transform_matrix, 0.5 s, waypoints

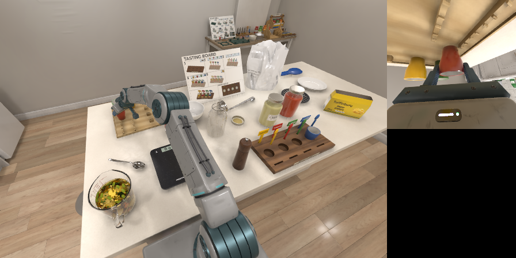R 859 199 60, 60 37 -71, -52 85 0, 58. Base. Head -24 44. Camera -1 117 643, 66 -29 -69, -41 -91 0
matrix: -0.607 -0.522 0.599 0.859 -0.372 0.853 0.366 0.199 -0.702 0.000 -0.712 0.060; gripper: 0.058
base: 0.000 0.000 0.000
head: -0.418 0.767

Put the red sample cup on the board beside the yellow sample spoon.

matrix: -0.609 -0.519 0.600 0.837 -0.370 0.855 0.364 0.190 -0.702 0.000 -0.712 0.085; gripper: 0.048
